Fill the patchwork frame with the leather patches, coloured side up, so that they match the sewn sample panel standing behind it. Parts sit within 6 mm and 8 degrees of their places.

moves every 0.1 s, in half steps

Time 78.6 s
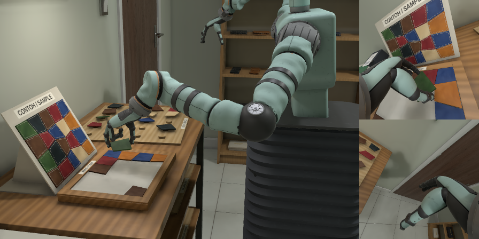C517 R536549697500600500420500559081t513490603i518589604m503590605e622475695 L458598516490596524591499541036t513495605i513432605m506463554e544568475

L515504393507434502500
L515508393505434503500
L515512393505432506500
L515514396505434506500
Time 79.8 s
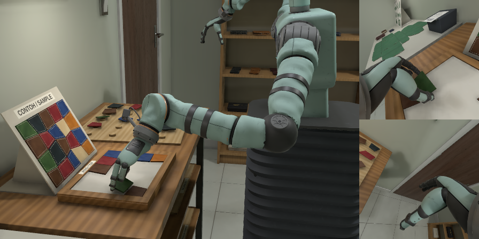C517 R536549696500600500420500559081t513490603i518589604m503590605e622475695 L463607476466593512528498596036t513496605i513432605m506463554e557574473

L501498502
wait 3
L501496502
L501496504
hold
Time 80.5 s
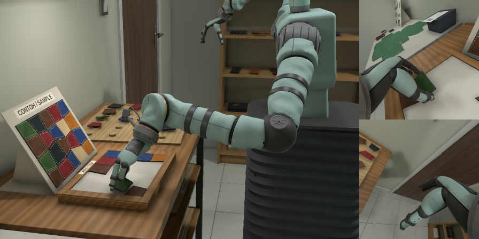C517 R536549696500600500420500559081t513490603i518589604m503590605e622475695 L463607476466593512528498596036t513496605i513432605m506463554e556574473

hold
hold
L500500500497496497500
L498502501494494492500
L500502503494496492500
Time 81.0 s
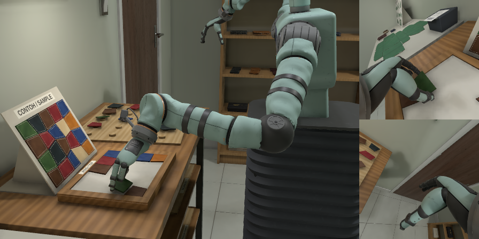C517 R536549696500600500420500559081t513490603i518589604m503590605e622475695 L463607476468594509525499597036t513496605i513432605m506463554e554575474

L500500503496498495500
L500502500497498497500
L502504499
L503502497
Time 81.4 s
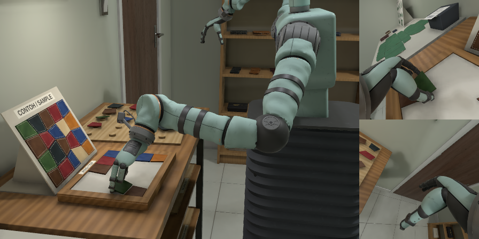C517 R536549697500600500420500559081t513490603i518589604m503590605e622475695 L462609476471595507524501597036t513496605i513432605m506463554e553576475

L503500495
L503496495
L504496499
hold
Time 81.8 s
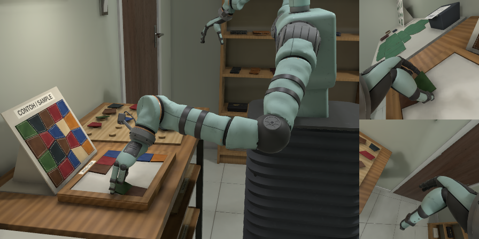C517 R536549696500600500420500559081t513490603i518589604m503590605e622475695 L463609476471595507524501597036t513496605i513432605m506463554e553575475

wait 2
Lt499497500i500504500
Lt499500500i500501500
Lt500501500i500499500
Lt500502500i500498500
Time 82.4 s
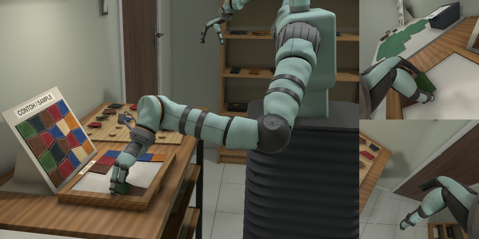C517 R536549697500600500420500559081t513490603i518589604m503590605e622475695 L463609476471595507524501597038t512497605i513431605m506463554e553575475

Lt500502500i500497500
Lt500503500i500497500
Lt500503500i500495500m500500501
Lt500501500i500494500m500501504
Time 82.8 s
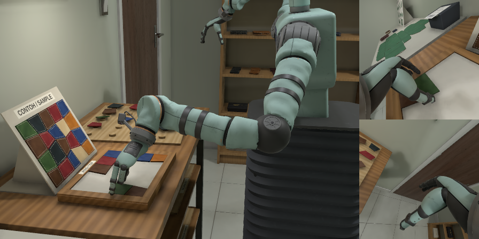C517 R536549697500600500420500559081t513490603i518589604m503590605e622475695 L463609476471595507524501597042t512500605i513427605m506463554e553575475

Lt500499500m500501506
Lm500501506
L503490500500502500500
L504476505500504500500m500500503e498488491
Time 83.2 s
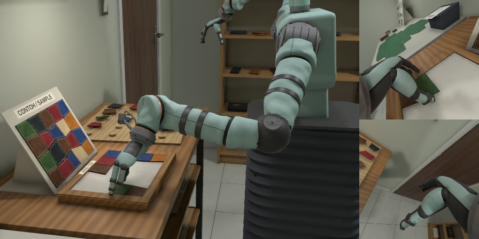C517 R536549697500600500420500559081t513490603i518589604m503590605e622475695 L463608476471595507525501597043t512499605i512423605m506464561e553575475

L502466527500514500500
L500464560500532497500
L501468588498548494500
L500474607496556493500
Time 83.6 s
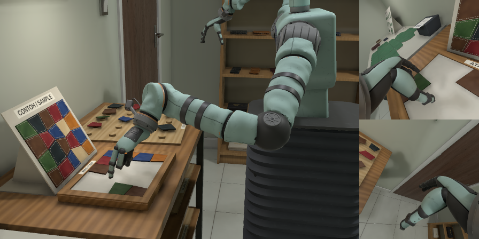C517 R536549696500600500420500559081t513490603i518589604m503590605e622475695 L463602488475596512546501589043t512499605i512423605m506464562e552573473

L501480617498562494500
L502486618496564495500
L501488617496564495500e469492513
L501488619496564495500
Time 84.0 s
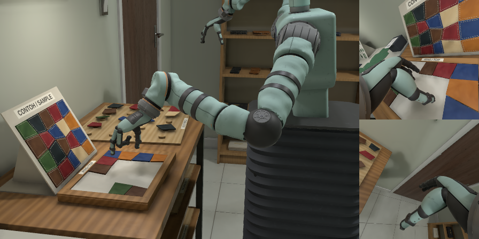C517 R536549697500600500420500559081t513490603i518589604m503590605e622475695 L463599514487598517581501558043t512499605i512423605m506464562e547572476

L501490619495564497500
L501492619495564497500
L502494621495564497500
L502496621494564499500
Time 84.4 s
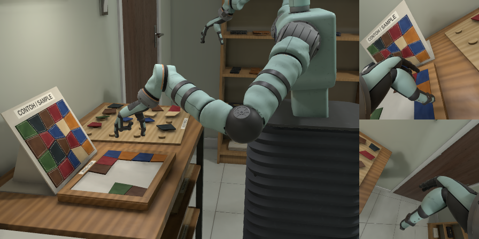C517 R536549697500600500420500559081t513490603i518589604m503590605e622475695 L463598540498599516599500513043t512499605i512423605m506464562e537572483

L501496619494564499500
L502496621494564499500
L502498621494564502500
L502500621495564504500
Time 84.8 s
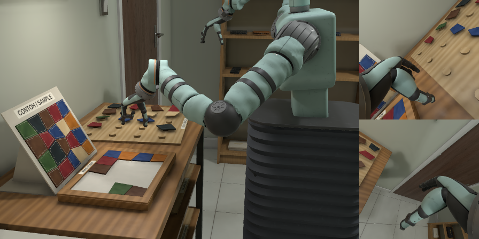C517 R536549697500600500420500559081t513490603i518589604m503590605e622475695 L464598567504600509594500465043t512499605i512423605m506464562e526572496

L502500621495562504500
L502502621495562504500
L504506620497564505500
L504508620498564507500
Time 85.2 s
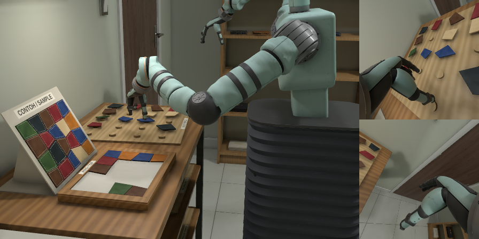C517 R536549697500600500420500559081t513490603i518589604m503590605e622475695 L464600593504600503567499426043t512499605i512423605m506464562e516570514

L503510610498558507500
L503512591498548507500
L504514567499536506500
L503514541500522503500
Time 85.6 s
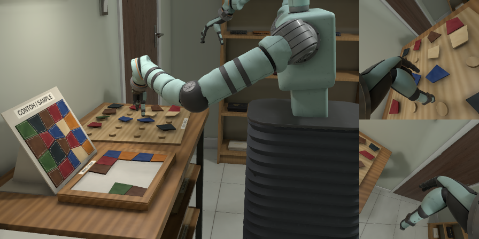C517 R536549697500600500420500559081t513490603i518589604m503590605e622475695 L464603614501600500535500406043t512499605i512423605m506464562e512567532

L502510522501512502500
L502506509501506502500
hold
hold
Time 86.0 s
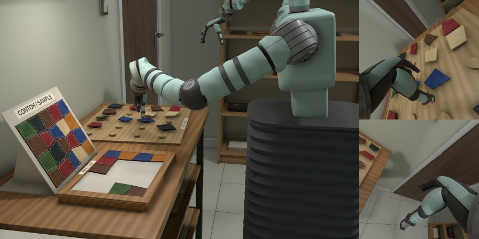C517 R536549697500600500420500559081t513490603i518589604m503590605e622475695 L464605617500600500529500404043t512499605i512423605m506464562e512567536

hold
hold
L502498496
hold
L502498496
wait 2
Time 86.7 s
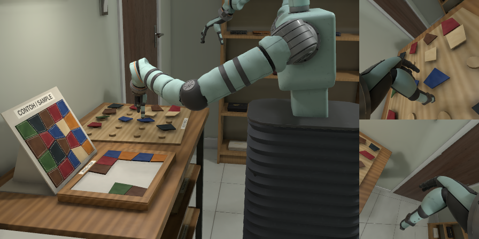C517 R536549697500600500420500559081t513490603i518589604m503590605e622475695 L464605616500600500530500404043t512499605i512423605m506464562e513568535

L508510501t500498500i500502500
L515522503502500499500t500496500i500504500
L515522503t500496500i500504500
L513518503t500496500i500504500
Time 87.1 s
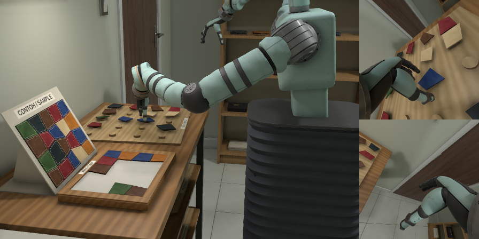C517 R536549697500600500420500559081t513490603i518589604m503590605e622475695 L466610617500600500530500404039t512496605i513426605m506464562e514570536

L506510501t500496500i500505500
L502504499
Lt500497500i500505500
Lt500497500i500505500
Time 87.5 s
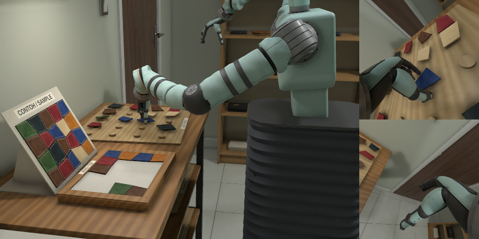C517 R536549697500600500420500559081t513490603i518589604m503590605e622475695 L467612618500600500530500404033t512492605i513431605m506464562e515571536

Lt500497500i500505500
Lt500496500i500505500
Lt500496500i500505500
Lt500496500i500505500
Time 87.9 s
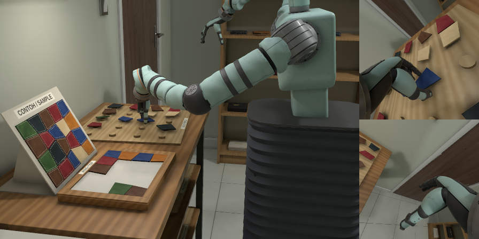C517 R536549697500600500420500559081t513490603i518589604m503590605e622475695 L467612618500600500530500404026t512489605i513437605m506464562e515571536

Lt500496500i500506500
Lt500496500i500506500
Lt500495500i500506500
Lt500497499i500503499
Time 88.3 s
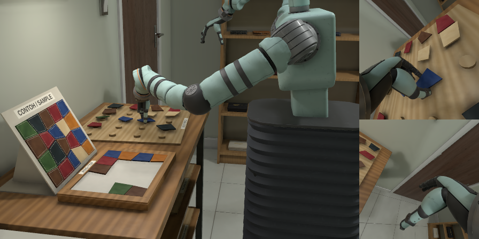C517 R536549697500600500420500559081t513490603i518589604m503590605e622475695 L467612618500600500530500404021t512486605i512441606m506464562e515571536

Lt501493499i501507498m500500498
Lm500500497
Lt501492499i501508498
Li501507499m500500497
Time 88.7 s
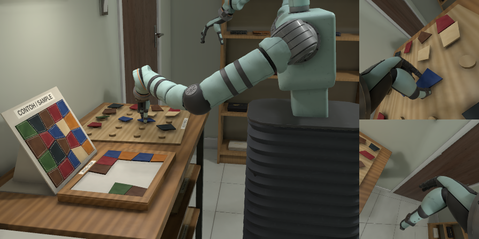C517 R536549697500600500420500559081t513490603i518589604m503590605e622475695 L467612618500600500530500404020t513485604i513443605m506464560e515571536

L503494497t500492499m500500497
L503480497
L502466490
L499458462498492504500m500500497
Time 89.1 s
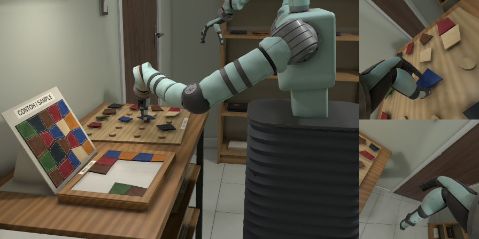C517 R536549697500600500420500559081t513490603i518589604m503590605e622475695 L467608617500600500530500404019t512485604i513442606m506464557e514570535

L495458429496482508500e501502436
L494464403495476507500e509504420
L494472387494474508500e514500410
L492480381492472509500e519496411
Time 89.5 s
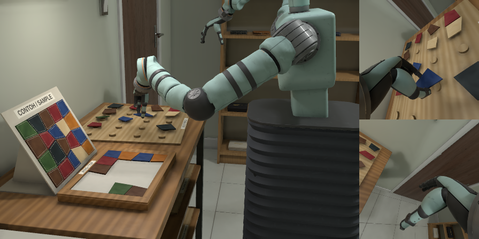C517 R536549697500600500420500559081t513490603i518589604m503590605e622475695 L465600597494600496545499411019t512485604i513442606m506464555e516570517

L492484381491470508500e523494415
L492488381490470506500
L491492380488472507500
L491494380488472507500
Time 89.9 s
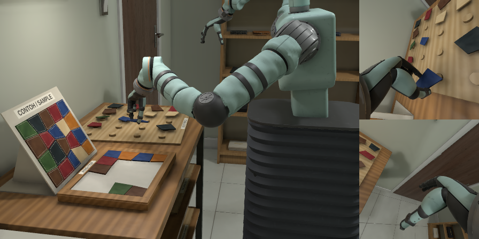C517 R536549697500600500420500559081t513490603i518589604m503590605e622475695 L463598571489599487564497423019t512485604i513442606m506464555e522568498

L491496383490470506500
L491498383490470506500
L491500383487472506500
L492502384485472504500
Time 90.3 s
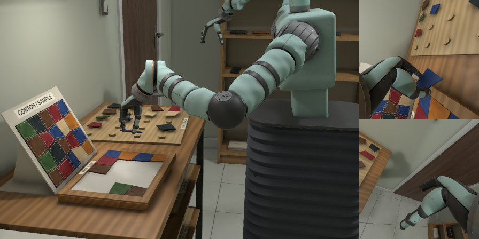C517 R536549697500600500420500559081t513490603i518589604m503590605e622475695 L461598544489597477580495440019t512485604i513442606m506464555e530564483

L492506384487470503500e535486458
L489508384488470505500
L489510387487472503500
L493514401488476502500
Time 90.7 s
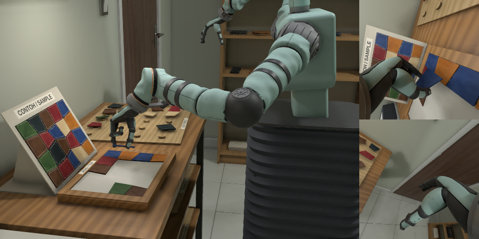C517 R536549697500600500420500559081t513490603i518589604m503590605e622475695 L458600518493594466591492460019t512485604i513442606m506464555e538560474

L494518419488480502500
L495518444491486502500
L497516466496490501500
L499512483
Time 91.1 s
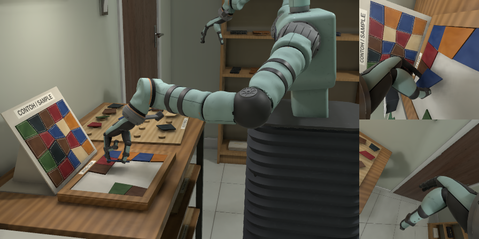C517 R536549696500600500420500559081t513490603i518589604m503590605e622475695 L457605504497592460595491471019t512485604i513442606m506464555e541559472

L502506496
L503502500
hold
hold
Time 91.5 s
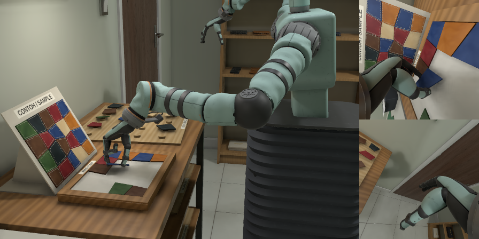C517 R536549697500600500420500559081t513490603i518589604m503590605e622475695 L457606503497592460595491472019t512485604i513442606m506464555e541560472

L502496499
hold
L502500499506502501500
L499502498512502498500
L499502498509502498500
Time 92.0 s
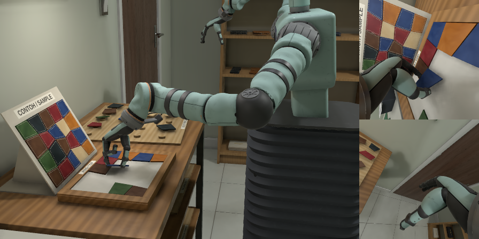C517 R536549697500600500420500559081t513490603i518589604m503590605e622475695 L456607503497593465595492470019t512485604i513442606m506464555e542560472

L500504500
L498502501
L497498503
hold
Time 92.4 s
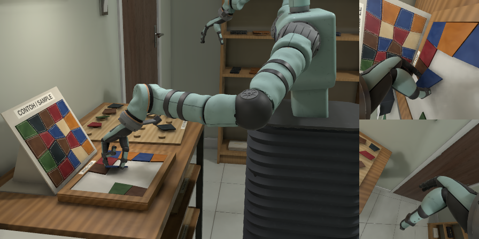C517 R536549697500600500420500559081t513490603i518589604m503590605e622475695 L456608503497594465595492470019t512485604i513442606m506464555e541560472

hold
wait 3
L503498503
hold
L501496502
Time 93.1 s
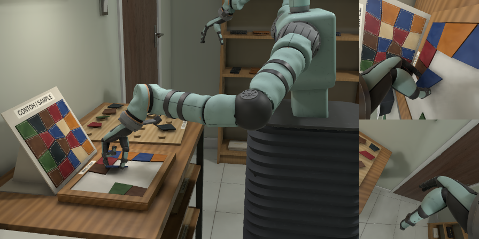C517 R536549697500600500420500559081t513490603i518589604m503590605e622475695 L456608504497594465595492470019t512485604i513442606m506464555e541560472

Lt502493499m500499499
hold
Lt501494500i500506499m500499500
Lt499498500i500502500m500500501
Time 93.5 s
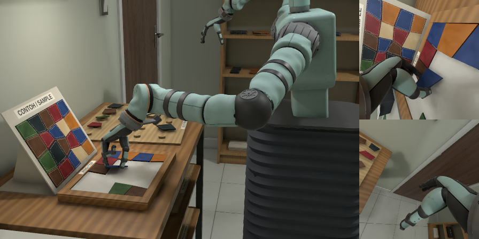C517 R536549697500600500420500559081t513490603i518589604m503590605e622475695 L456608504497594465595492470020t513485604i513442606m506463554e541560472

Lt499500500i500499500m500501501
Lt499501500
Lt500502500i501498500
Lt500503500i501498500
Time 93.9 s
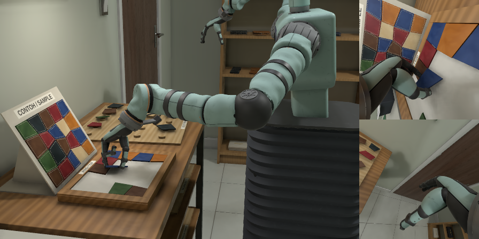C517 R536549697500600500420500559081t513490603i518589604m503590605e622475695 L456608504497594465595492470022t513487605i513440606m506464555e541560472

Lt500506500i500493500m500500501
Lt500510500i500487500m500500504
Lt500513500i499484500m500500505
Lt500509500m500500505
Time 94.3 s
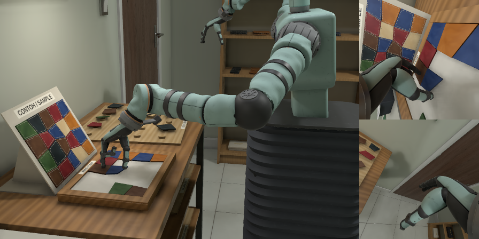C517 R536549697500600500420500559081t513490603i518589604m503590605e622475695 L456608504497594465595492470037t512495605i513429606m506464558e541560472

Lt500503499i500494499m500500504
hold
Lt500499500
hold
